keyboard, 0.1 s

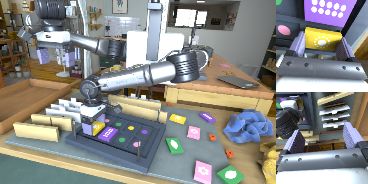R -284 142 581, 0 100 0, -98 0 21, 94. L -154 393 554, 0 100 0, -38 0 -93, 72. Base. Camera 454, 2 39 92, 100 -6 0

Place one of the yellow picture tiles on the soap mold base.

L> f1 x9
